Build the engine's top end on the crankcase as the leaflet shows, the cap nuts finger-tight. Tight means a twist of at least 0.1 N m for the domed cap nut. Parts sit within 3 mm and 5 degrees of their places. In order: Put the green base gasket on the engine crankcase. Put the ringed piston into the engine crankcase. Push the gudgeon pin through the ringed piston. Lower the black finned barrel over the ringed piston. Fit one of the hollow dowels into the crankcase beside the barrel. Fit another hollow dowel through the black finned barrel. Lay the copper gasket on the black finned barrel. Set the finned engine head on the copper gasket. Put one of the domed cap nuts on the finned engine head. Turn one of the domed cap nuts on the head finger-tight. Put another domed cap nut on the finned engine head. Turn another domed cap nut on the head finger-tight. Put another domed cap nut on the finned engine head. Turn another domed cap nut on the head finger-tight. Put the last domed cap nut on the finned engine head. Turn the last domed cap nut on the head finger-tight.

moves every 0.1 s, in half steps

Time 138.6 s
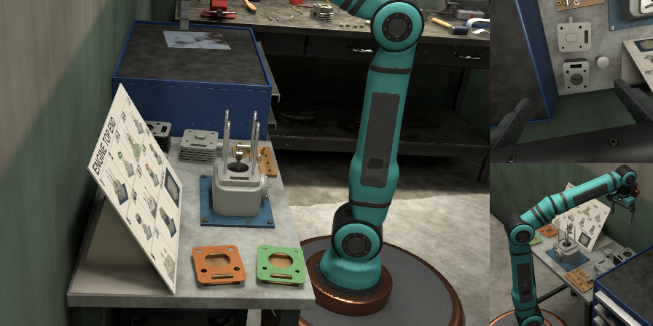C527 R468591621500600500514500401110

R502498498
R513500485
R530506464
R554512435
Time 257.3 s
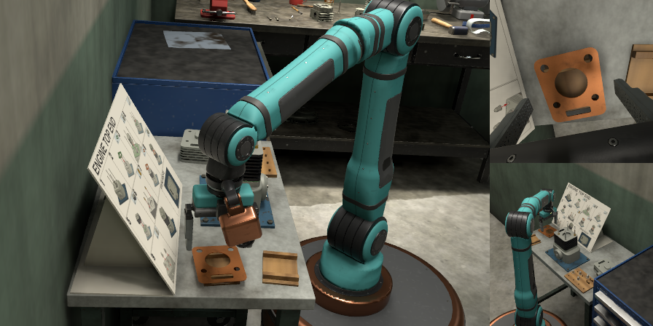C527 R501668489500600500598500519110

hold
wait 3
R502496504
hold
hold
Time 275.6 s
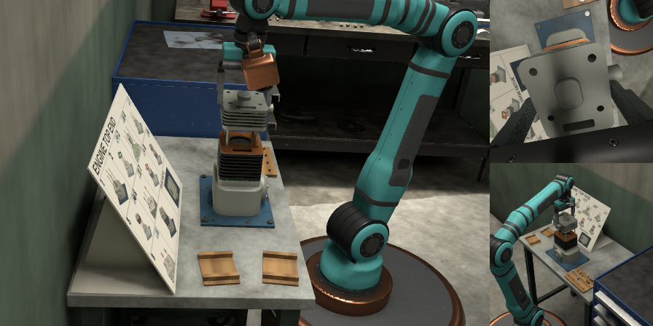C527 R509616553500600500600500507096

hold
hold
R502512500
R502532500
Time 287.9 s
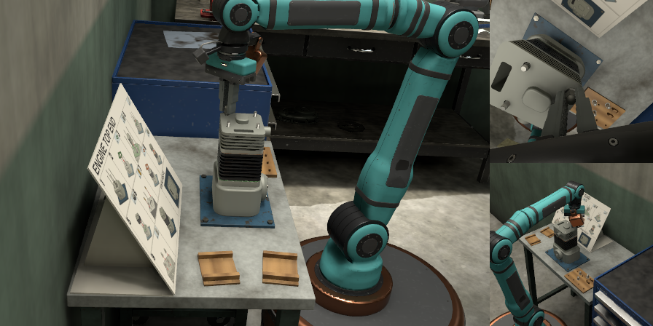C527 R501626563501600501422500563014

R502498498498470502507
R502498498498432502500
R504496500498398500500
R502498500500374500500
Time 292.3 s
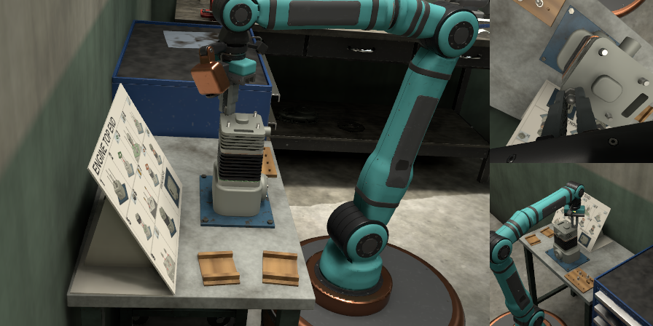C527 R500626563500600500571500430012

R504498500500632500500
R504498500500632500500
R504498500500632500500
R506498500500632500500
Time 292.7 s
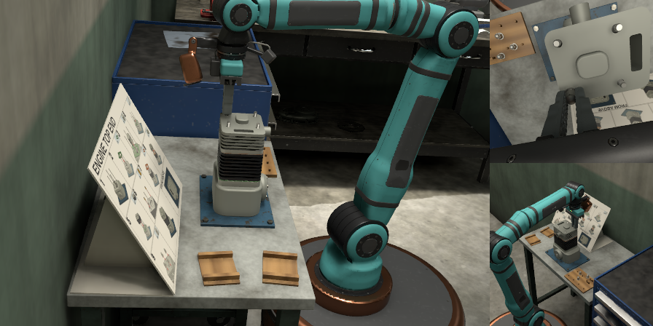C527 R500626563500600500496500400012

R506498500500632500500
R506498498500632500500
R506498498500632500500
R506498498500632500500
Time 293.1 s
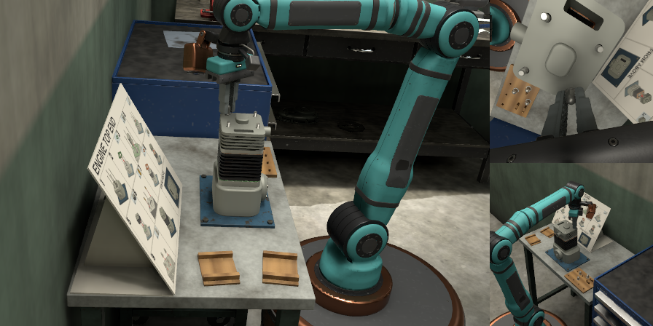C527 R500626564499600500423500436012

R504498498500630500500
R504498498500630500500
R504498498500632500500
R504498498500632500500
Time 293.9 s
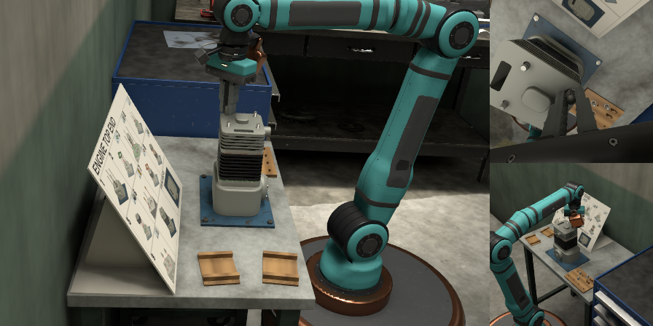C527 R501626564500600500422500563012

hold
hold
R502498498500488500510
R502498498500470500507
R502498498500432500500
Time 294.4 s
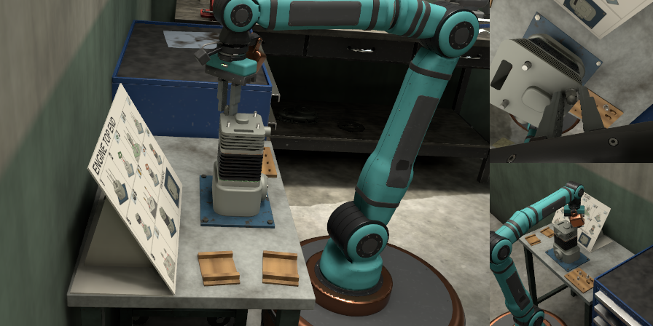C527 R501626563500600501418500558019

R502498500500398500500
R502498500500374500500
R502498500500368500500
R502498500498368500500
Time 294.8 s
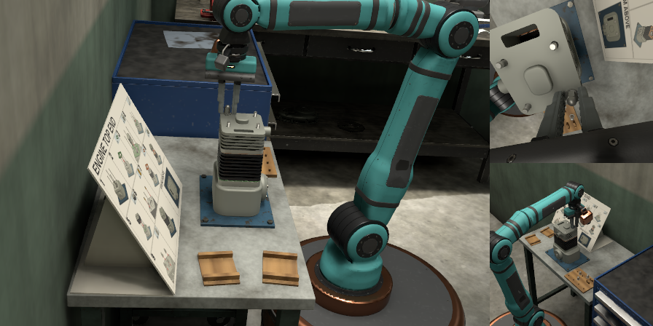C527 R501626563500600500400500491019

R502498500498368500500
R502498502500368500500
R502498502500366500500
R502498500500366500500
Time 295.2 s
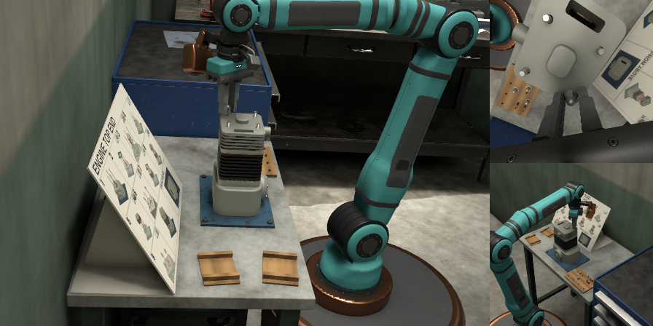C527 R501626563500600500440501420019

R502498500498368500500
R504498500498368500500
R504498502498368500500
R502498502500368500500
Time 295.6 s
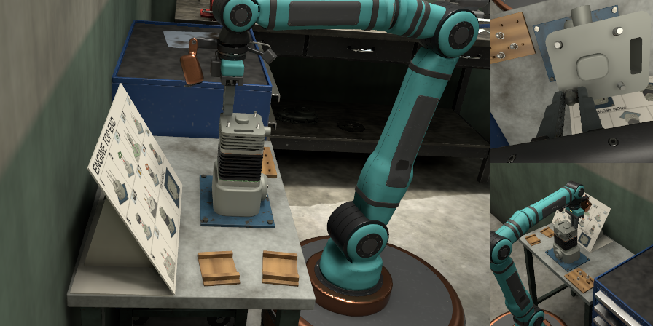C527 R501626563501600500519500402019

R502498500500368500500
R502498500500368500500
R502498500498366500500
R502498502498368500500
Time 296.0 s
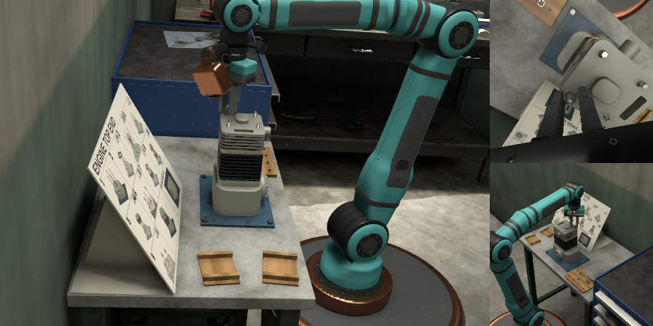C527 R501626563500600500586500448019

R502498502498368500500
R502498500500368500500
R502498500500366500500
R500498500500366500500
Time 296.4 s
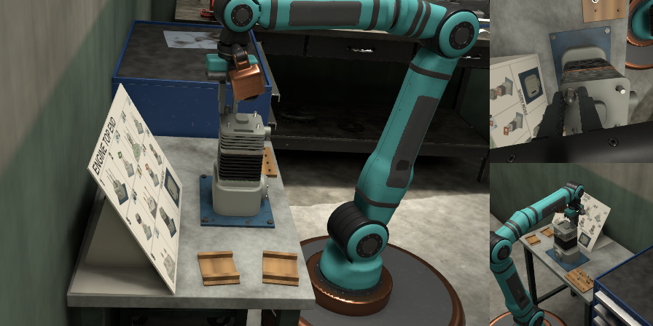C527 R501626563500600500596500529019

R500498502500368500500
R502498500500370500500
R502498500500386500500
R502498500500406500500
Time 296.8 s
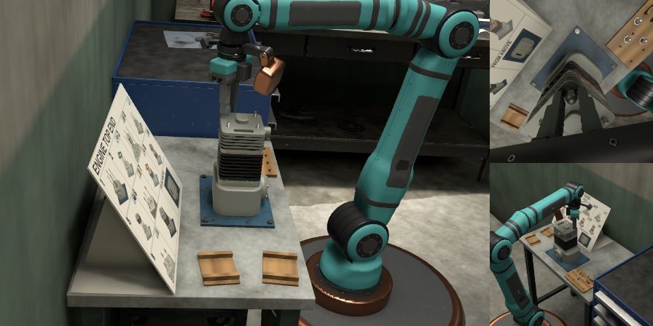C527 R501626563500600500545500589019

R502498502500436500500
R502498500502462500481
hold
hold
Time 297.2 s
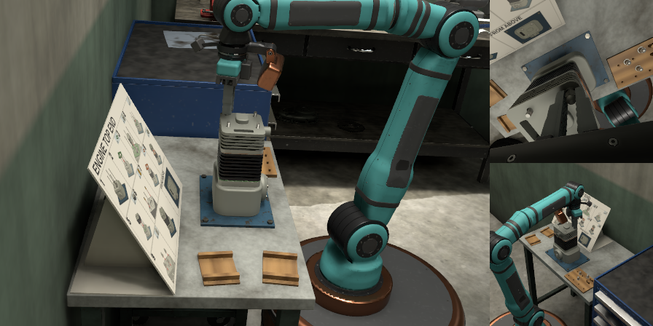C527 R501626563500600500516500599012

R502498500500500500500
R502498500500506500500
R502498500500542500500
R502498500500586500500
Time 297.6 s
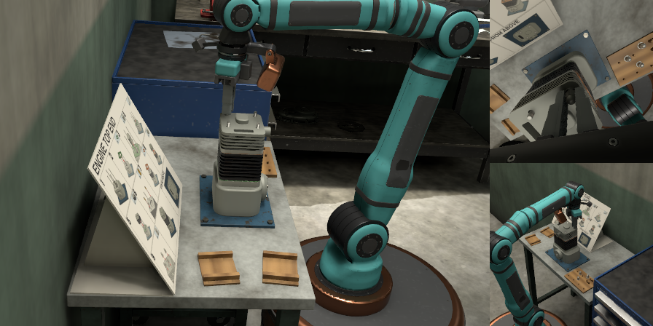C527 R501626563500600500529499596012

R502498500500620500500
R502498500500630500500
R502498500500632500500
R502498500500632500500
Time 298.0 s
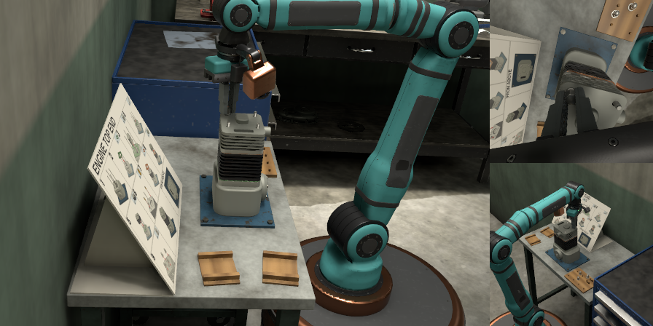C527 R501626563501600500589499545012

R502498500500632500500
R502498500500632500500
R504498500500632500500
R504498500500632500500
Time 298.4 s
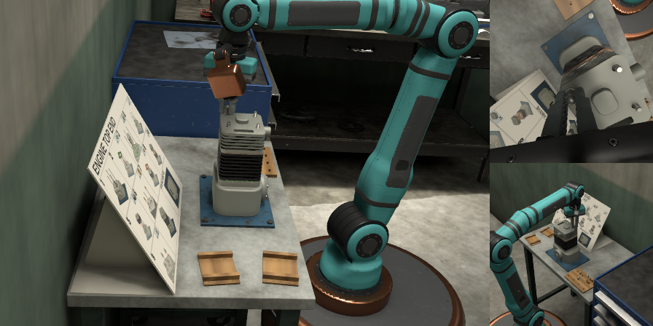C527 R501626563500600500593500464012

R504498500500630500500
R504500500500630500500
R504500500500632500500
R504500500500632500500
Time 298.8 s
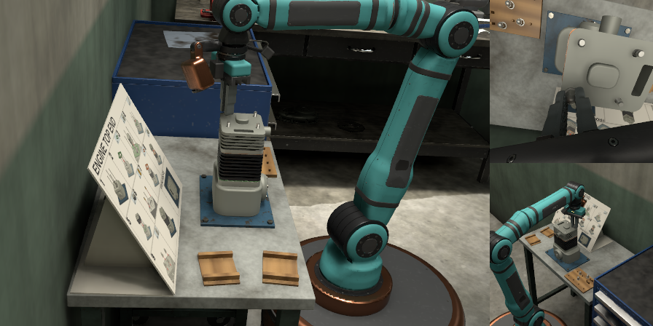C527 R500626563500600500536500407012

R506500500500632500500
R506500500500632500500
R506500500500632500500
R506500498500632500500
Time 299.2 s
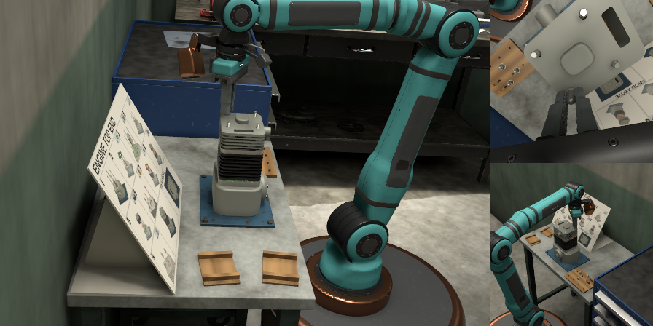C527 R500626563499600500455500410012

R506500498500630498500
R506500498500630498500
R504500498500632498500
R504500498500632500500
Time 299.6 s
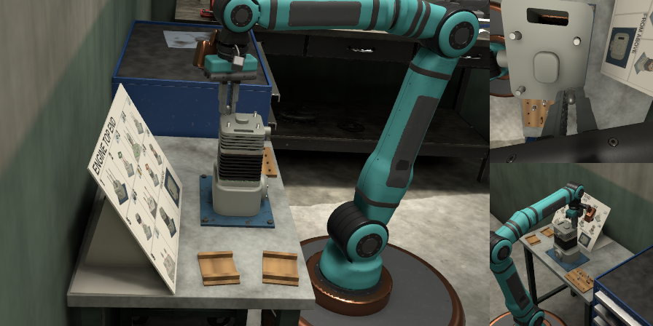C527 R501626564500600500404500472012

R504500498500632500500
R504500498500632500500
R504500498500630500500
R504500498500598500500
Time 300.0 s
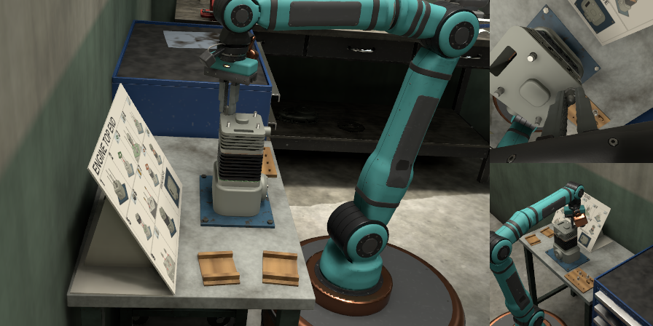C527 R501626564500600501414499552012

R502500498500554500500
hold
hold
hold
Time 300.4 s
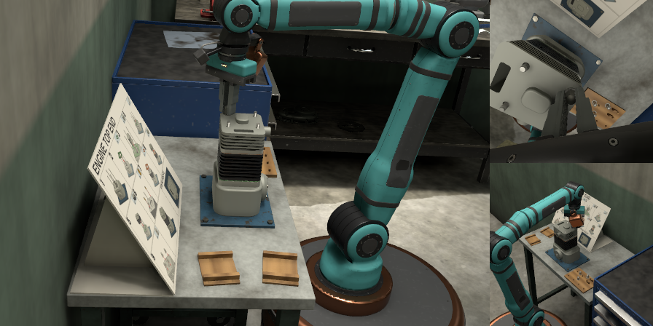C527 R501626564500600501423500564012

R502498498500486500510
R502498498500470500507
R502498498500432500500
R502498500498398500500
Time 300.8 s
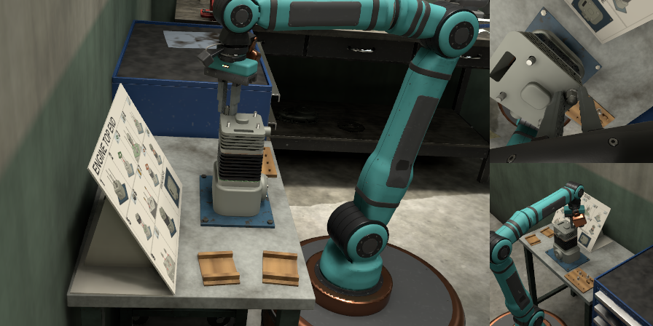C527 R501626563500600501409500541019

R502498500498374500500
R502498500500368500500
R502498500500368500500
R502498500500368500500
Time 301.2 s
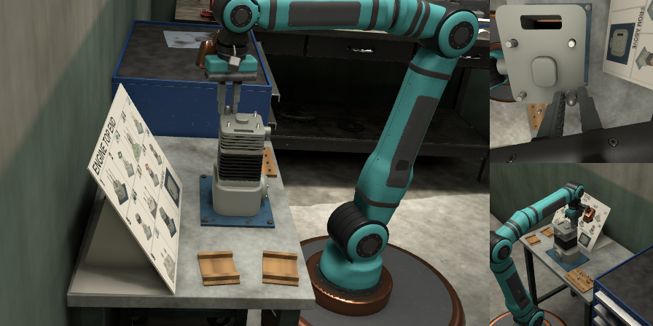C527 R501626563500600500408500461019

R502498502500368500500
R504498502500366502500
R504498500498366500500
R502498500498368500500
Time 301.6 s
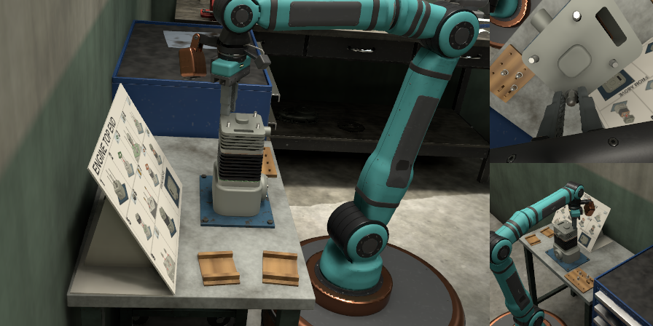C527 R501626563500600500468500405019

R500498500500368500500
R502498502500368502500
R502498502500368500500
R502498502498368500500
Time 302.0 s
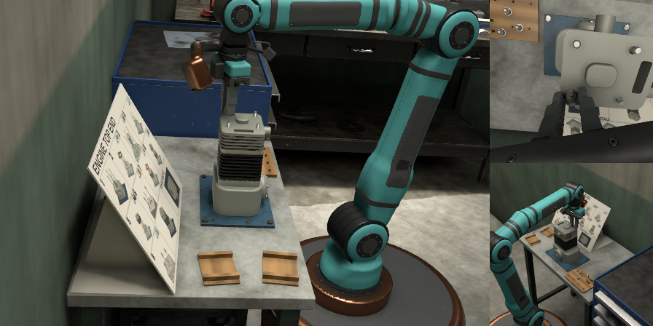C527 R501626563500600500548500412019

R502498500500368500500
R502498500500368500500
R502498500500368500500
R500498500500366498500
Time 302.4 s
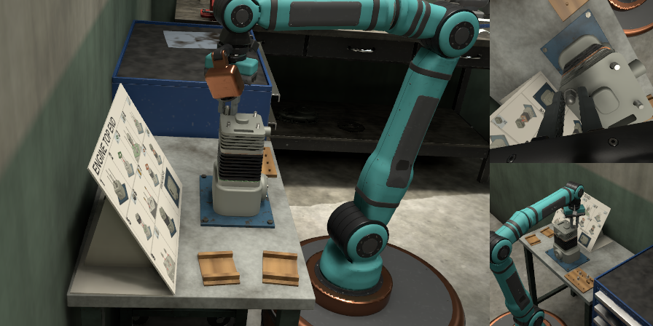C527 R501626563500600500597500477019

R502498500500366498500
R502498500500368500500
R502498502500368500500
R502498502500368500500
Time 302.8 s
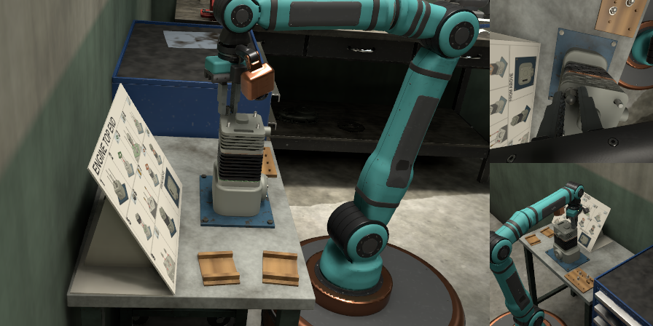C527 R501626563500600500582500557019

R502498502500370498500
R502498500500384500500
R502498500500406500500
R502498500500436500500
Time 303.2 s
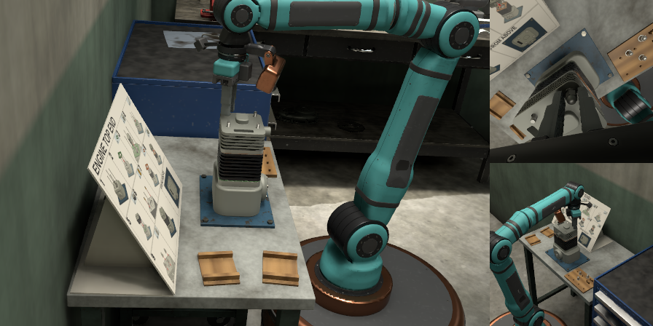C527 R501626563500600500527500596019

R502498500500464500481
R502498500500484500500
hold
hold
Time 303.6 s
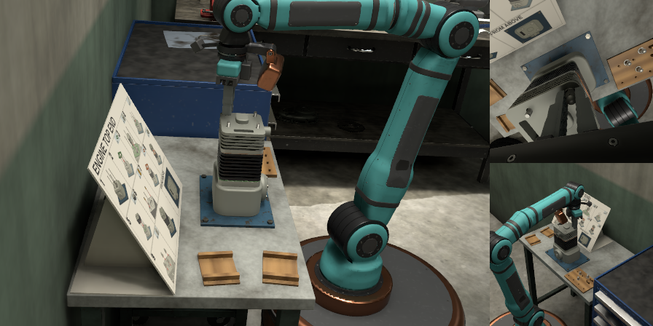C527 R501626563500600500515500599012

R502498500500506500500
R502498500500542500500
R502498500500586500500
R502498500500620500500
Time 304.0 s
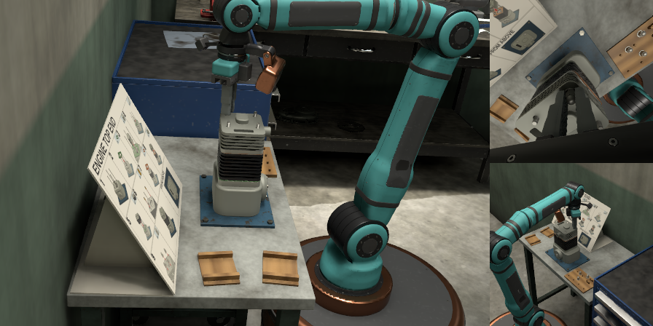C527 R501626563500600500547500589012

R502498500500630500500
R502498500500632500500
R502498500500632500500
R502498500500632500500
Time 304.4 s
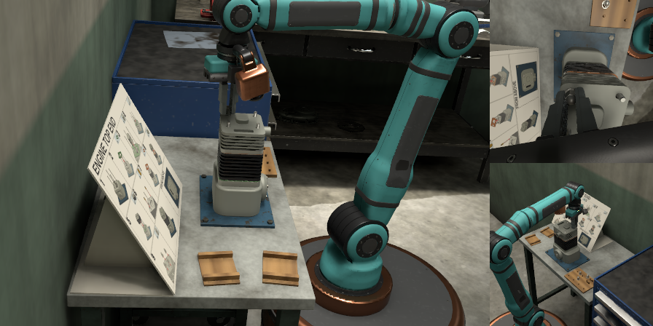C527 R501626563500600500597500525012

R502498500500632500500
R504498500500632500500
R504498500500632500500
R504498500500632500500
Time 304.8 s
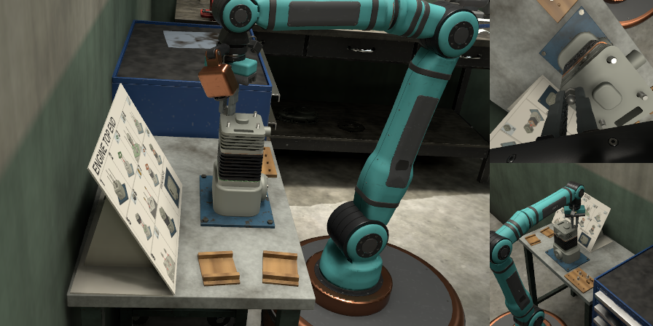C527 R501626563500600500584500445012

R504498500500630500500
R504498500500630500500
R504498500500632500500
R504498500500632500500
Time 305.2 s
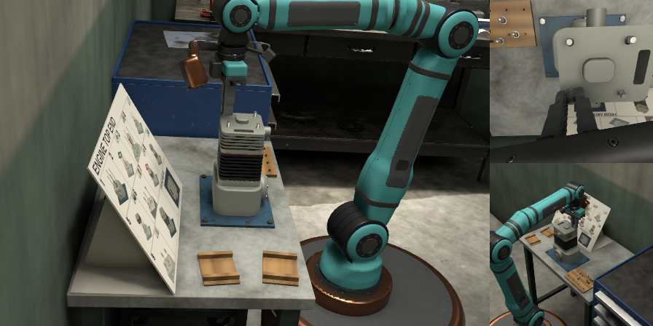C527 R500626563500600500516500401012

R506498500500632500500
R506498500500632500500
R506500498500632500500
R506500498500632500500
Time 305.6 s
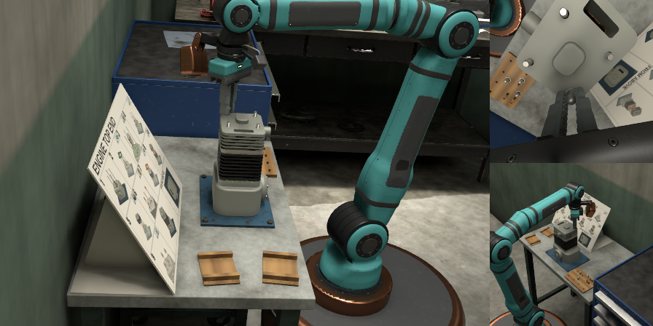C527 R500626563499600500438499422012

R504500498500630500500
R504500498500632498500
R504500498500632498500
R504500498500632498500
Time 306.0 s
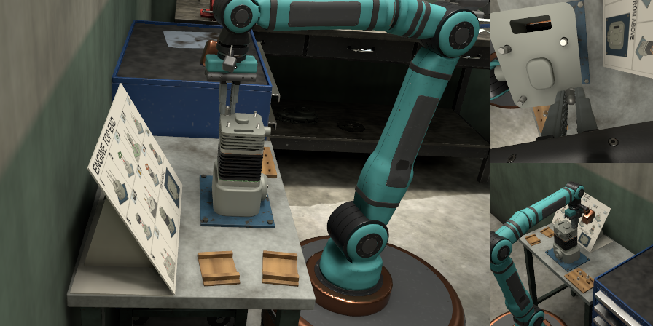C527 R501627564500600500400500493012

R504500498500630500500
R504500498500630500500
R504500498500598500500
R504498498500554500500
